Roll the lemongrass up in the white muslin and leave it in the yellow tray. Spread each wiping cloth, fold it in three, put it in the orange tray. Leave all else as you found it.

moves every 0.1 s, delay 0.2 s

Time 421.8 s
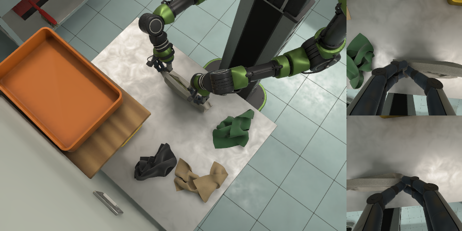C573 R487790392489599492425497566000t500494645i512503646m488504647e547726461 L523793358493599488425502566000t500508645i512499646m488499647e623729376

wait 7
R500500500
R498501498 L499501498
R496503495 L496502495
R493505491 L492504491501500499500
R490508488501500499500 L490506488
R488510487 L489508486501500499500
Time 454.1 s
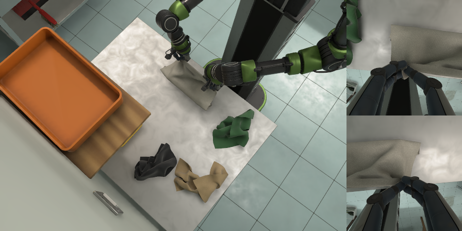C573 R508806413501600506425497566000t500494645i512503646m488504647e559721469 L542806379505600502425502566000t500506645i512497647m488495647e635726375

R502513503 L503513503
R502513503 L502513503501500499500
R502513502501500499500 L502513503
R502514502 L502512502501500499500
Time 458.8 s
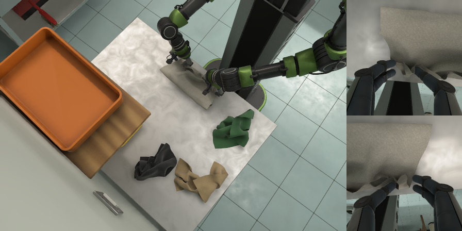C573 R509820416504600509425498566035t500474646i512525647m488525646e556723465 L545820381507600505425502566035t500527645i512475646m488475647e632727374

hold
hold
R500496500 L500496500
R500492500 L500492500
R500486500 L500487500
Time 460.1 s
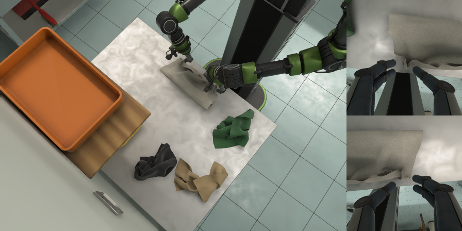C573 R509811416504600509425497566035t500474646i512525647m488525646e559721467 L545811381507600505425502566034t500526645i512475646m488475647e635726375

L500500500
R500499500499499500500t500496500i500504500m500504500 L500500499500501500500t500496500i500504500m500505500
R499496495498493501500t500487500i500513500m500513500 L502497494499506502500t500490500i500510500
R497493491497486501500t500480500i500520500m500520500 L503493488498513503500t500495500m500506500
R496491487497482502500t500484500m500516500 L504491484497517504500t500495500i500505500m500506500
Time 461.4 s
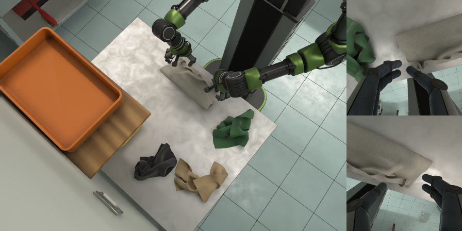C573 R506806406498600500402498521075t500454646i512546647m488545646e549724468 L548805368498600496462503593012t500515645i512486647m488486646e635726381

R502498486498480502500 L502495482494518502500
R502499486499479502500 L502496483493518501500
R503500486500479501500 L502496483492518501500
R504501485500479501500 L502495483492518501500
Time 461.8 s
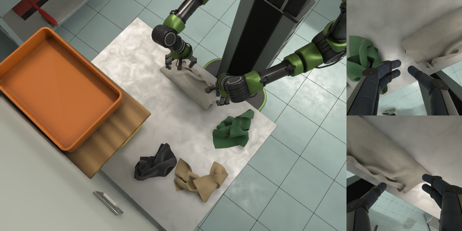C573 R507805401496600496400496497075t500454646i512546647m488545646e544725467 L548803362493599491483508598014t500516646i512485647m488485647e633726382

R505501485500479501500 L502495482492518501500
R506501485500479502500 L501496482492518500500
R506501485500479502500 L501496482492518500500
R507502485500479502500 L501496482492518500500
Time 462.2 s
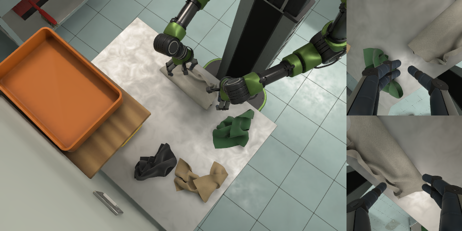C573 R508805395495600495404494471075t500454646i512546647m488545646e538727464 L549802355488598483505517598014t500516646i512485647m488485647e631727382

R507502484500479501500 L501497482492518501500
R508503485501479501500 L501497482492518501500
R509504484501479501500 L500498483492518501500
R510505485501479501500 L500498483492518501500
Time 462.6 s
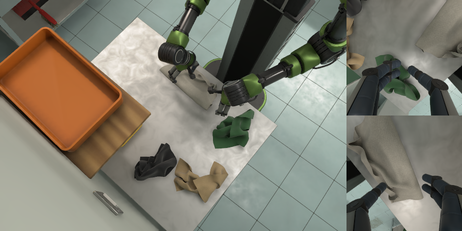C573 R510806390495600494415492448075t500454646i512546647m488545646e533728460 L549800349483596477525526593014t500516646i512485647m488485647e630727382

R510505485500480502500 L500499483492517501500
R509505488500483501500 L500499486494514500500
R507504492500488501500 L500499490495510500500
R504502496500493500500 L500499495
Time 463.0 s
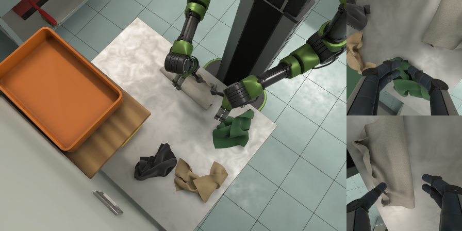C573 R513808385494600494430492429075t500454646i512546647m488545646e529729455 L548800342477594473543535583014t500516646i512485647m488485647e629727382

hold
hold
hold
R500505501t500504500i500496500m500495500
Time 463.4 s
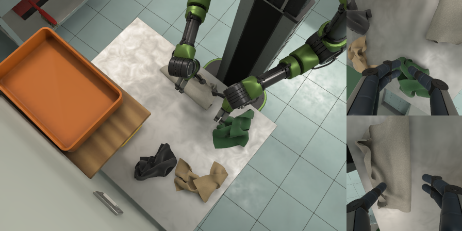C573 R514809383495600494434492425075t500454646i512546647m488545646e529729454 L548800341476593472547537580014t500516646i512485647m488485647e628727382

R500510500501501499500t500505500
R500518500502502498500i500495500
R500522500503503498500t500503500i500498500m500497500 L500500500500501500500
R500522500502503498500t500509499i500493499m500492500
R500518501t500501500i500499500m500499500
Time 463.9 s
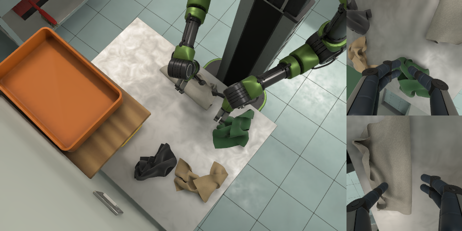C573 R514813383496600495433494426066t500458646i512542647m488541646e528729451 L548800341476593472547537580014t500516646i512485647m488485647e628727382

R501515501501501499500m500501500
R501513501t500496500 L501499501
R501511500501500499500m500502500
R500508501
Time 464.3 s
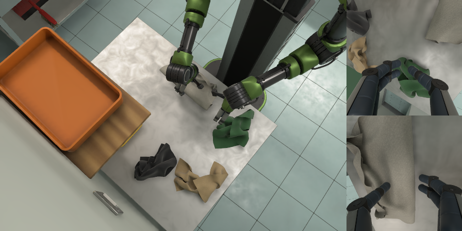C573 R514819383498600497431496427062t500460646i512540647m488538646e527730448 L548800341475593472548537580014t500516646i512485647m488485647e628727382

hold
hold
hold
hold
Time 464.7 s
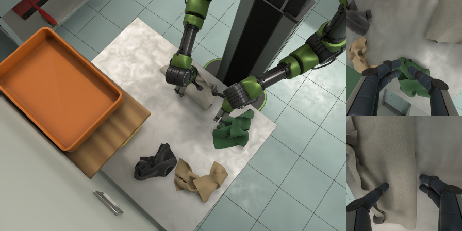C573 R514822383498600498431498427064t500459645i512540647m488540646e527730446 L548800341475593472548537580014t500516646i512485647m488485647e628727382

hold
Rt500504500i500496500m500496500
Rt500505500i500495500m500495500
Rt500505500i500495500m500495500
Rt500505500i500495500m500495500
Rt500505500i500495500m500495500
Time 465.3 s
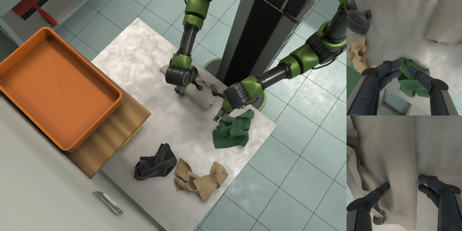C573 R514822383498600498431498427056t500463645i512536647m488536646e527730446 L548800341475593472548537580014t500516646i512485647m488485647e628727382

Rt500505500i500495500m500495500
Rt500505500i500494500m500495500
Rt500505500i500494500m500495500
Rt500505500i500494500m500495500
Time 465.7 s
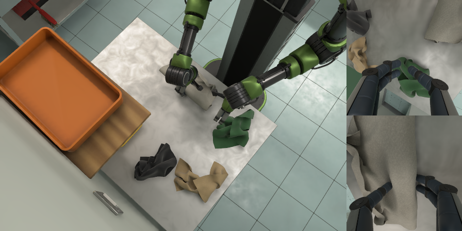C573 R514822383498600498431498427046t500468645i512530647m488531646e527730446 L548800341475593472548537580014t500516646i512485647m488485647e628727382

Rt500505500i500494500m500495500
Ri500494500m500495500
Rt500501500i500493499m500494500
Ri500497499
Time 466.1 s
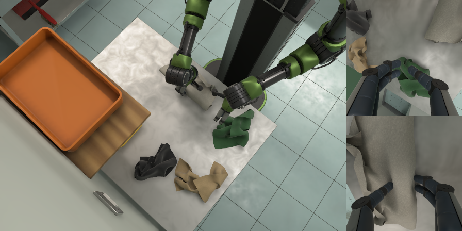C573 R514822383498600498431497427042t500469646i512528648m488529647e527730446 L548800341475593472548537580014t500516646i512485647m488485647e628727382

Rt500505499i500495499m500497499
Rt500510497i500494498m500495498
Rt500514496i500491497m500492497
hold
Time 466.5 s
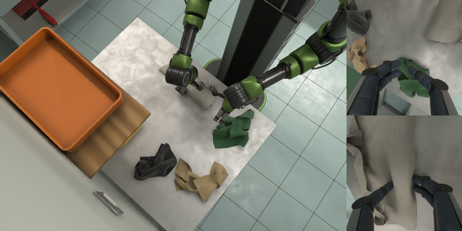C573 R514822383498600498431497427038t500470646i512525647m488526647e527730446 L548800341475593472548537580014t500516646i512485647m488485647e628727382

Ri500490498
hold
Rt500504500i500495500m500496500
Rt500501501i500498500m500499501
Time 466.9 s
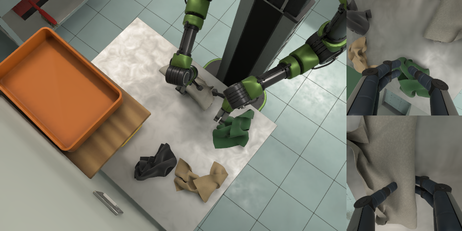C573 R514822383498600498431497427025t500478643i512520646m488521645e527730446 L548800341475593472548537580014t500516646i512485647m488485647e628727382

Ri500497500
Rt500502500m500498500
Rt500503500
Ri500496499
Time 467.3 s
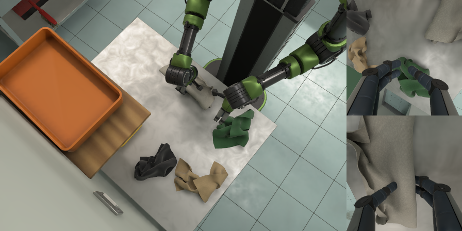C573 R514821383498600498431497427027t500477644i512520646m488522646e527730446 L548800341475593472548537580014t500516646i512485647m488485647e628727382

hold
Rm500497499
Rt500504499
R500500500t500505499i500495499m500496499
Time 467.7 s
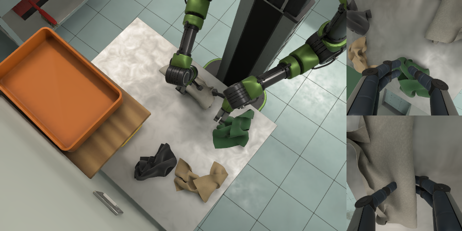C573 R514822383498600498431497427026t500477645i512520646m488521646e527730446 L548800341475593472548537580014t500516646i512485647m488485647e628727382

R500498500
R500494500499500501500t500506498i500494498m500495499
R500490499t500505499i500495499
R499487499498500502500t500503500i500497500m500498500
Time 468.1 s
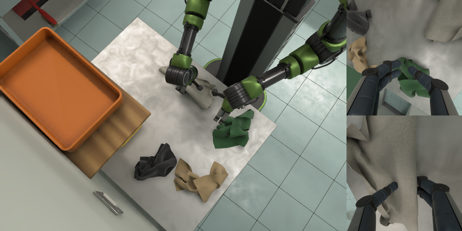C573 R514821383498600498431497427022t500480644i512517646m488519645e527730447 L548800341475593472548537580014t500516646i512485647m488485647e628727382

R499486499498500502500t500502500i500498500m500498500
R499486499498500502500t500503500i500497500m500497500
R499489499t500504499i500496499m500496500
R499492500t500505499i500495499m500496500
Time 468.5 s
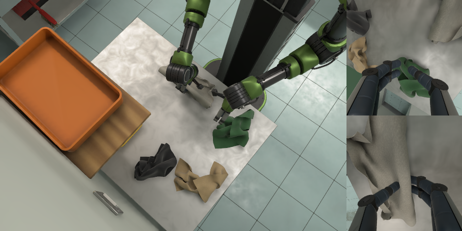C573 R514816382496600496431494427015t500483644i512514645m488516645e528730449 L548800341475593472548537580014t500516646i512485647m488485647e628727382

Rt500506498i500494498m500495499
Rt500507497i500493498m500494498
R501499500t500508497
hold
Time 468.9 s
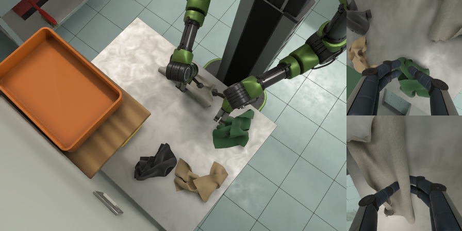C573 R513815382496600495432494427013t500484644i512513645m488515646e528730450 L548800341475593472548537580014t500516646i512485647m488485647e628727382

hold
hold
hold
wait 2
L500500500499503501500
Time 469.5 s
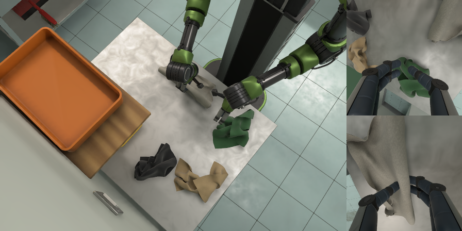C573 R513815382496600495432494427013t500484644i512513646m488514646e528730450 L548800341475593472548537580014t500516646i512485647m488485647e628727382

L499500499498507503500
L497500498496512504500
L496500497495516506500
L495500497494519506500
L495500497494520507500
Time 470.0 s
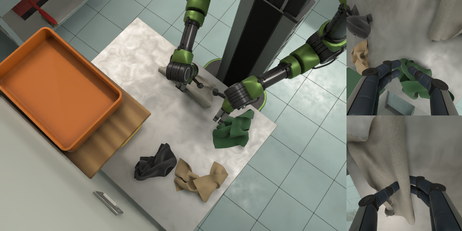C573 R513815382496600495432494427013t500484644i512513646m488514646e528730450 L547800340470591472554540574014t500516646i512485647m488485647e629727383

L494500498494520507500
L494500499494520507500
L494500500494519507500
L494500500494519506500
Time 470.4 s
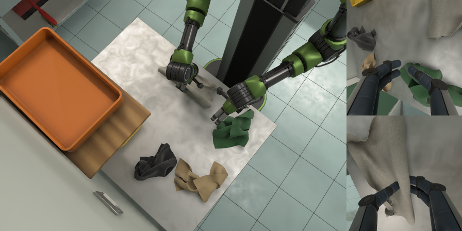C573 R513815382496600495432494427013t500484644i512513646m488514646e528730450 L544800339456586475565550557014t500516646i512485647m488485647e631726385

L493500500494519506500
L493500501494520507500
L493500501494520507500
L494500502494520507500
